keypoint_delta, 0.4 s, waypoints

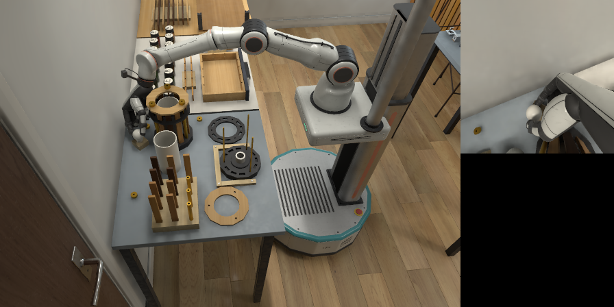R -373 1063 987, 18 62 -77, -71 62 33, 23, tips 22 35 176, 22 97 178, 9 61 97, -14 57 87, -30 56 78. Base. Camera 1950, 0 77 64, 100 0 0

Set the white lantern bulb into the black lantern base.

R499476500491510505512492494t501512497i501487497m500500494r500502494l500502495 B500500500
